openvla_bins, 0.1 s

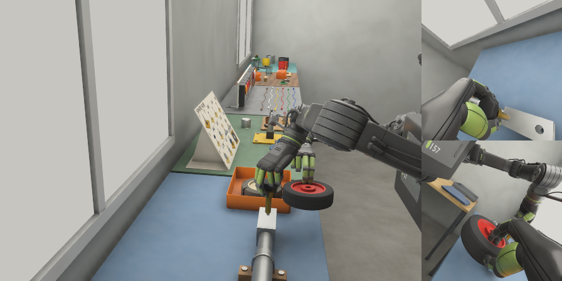R 304 130 1288, -11 97 -22, -14 -24 -96, 25, tips 15 34 123, 23 74 125, 6 75 125, -10 42 56, -22 42 51. L 161 138 1124, -1 95 30, 82 -16 54, 19, tips 15 -28 124, 24 -62 125, 6 -62 125, -10 -43 56, -22 -42 51. Base. Camera 652, 1 -95 -30

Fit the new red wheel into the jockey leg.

132 137 127 128 128 128 28 128 128 128 128 128 128 128 128 128 128 128 128 128 128 128 128 128 128 128 128 128 12 128 128 128 128 128 128 128 128 128 128 128 128 128 128 128 128 128 128
